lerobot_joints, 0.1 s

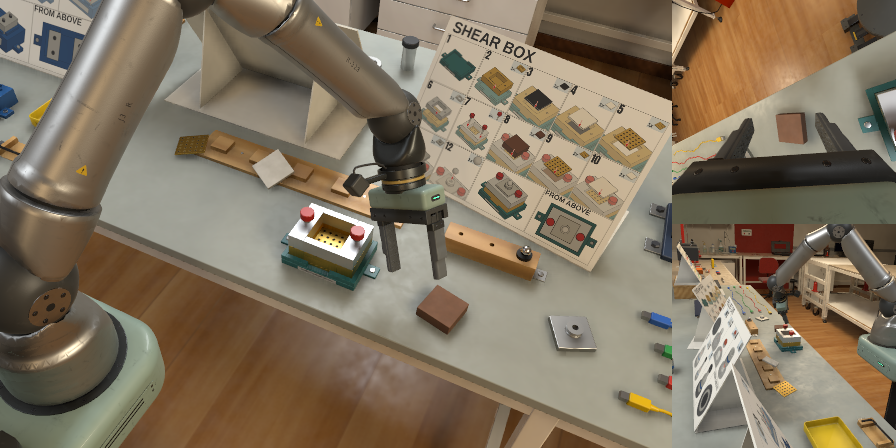R joints 14 37 -24 104 -28 52 6, 385 -364 103, -41 -42 -81, 23 81 -54, 80. Torso joints 529. Base. Camera -204 -481 802, 63 27 -73, 43 -90 5
{"j1.pos": 13.8, "j2.pos": 37.0, "j3.pos": -23.5, "j4.pos": 104.1, "j5.pos": -27.6, "j6.pos": 51.7, "j7.pos": 6.2, "grip.pos": 73, "t1.pos": 529.2, "forward.pos": 0.0, "left.pos": 0.0, "turn_left.pos": 0.0}

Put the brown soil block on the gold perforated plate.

{"j1.pos": 16.0, "j2.pos": 36.6, "j3.pos": -20.8, "j4.pos": 105.4, "j5.pos": -33.6, "j6.pos": 48.6, "j7.pos": -7.8, "grip.pos": 73, "t1.pos": 529.2, "forward.pos": 0.0, "left.pos": 0.0, "turn_left.pos": 0.0}
